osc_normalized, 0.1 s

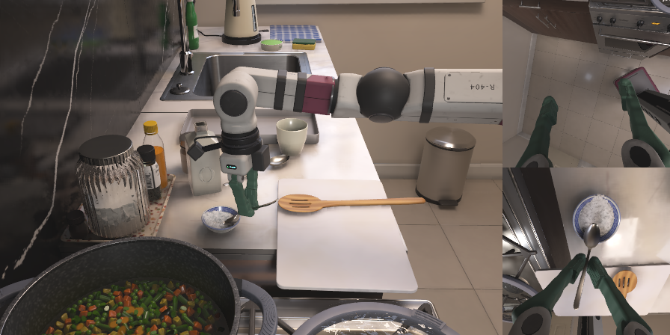R 401 -599 65, -3 8 -100, -91 -41 0, 5. L 291 286 330, 41 0 -91, -29 -95 -13, 100. Camera 857 -92 542, -58 -64 -50, -73 68 -1

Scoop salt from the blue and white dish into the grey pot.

[0.004, -0.010, -0.020, -0.047, -0.019, -0.001, 1.00, 0.000, 0.000, 0.000, 0.000, 0.000, 0.000, -1.00]
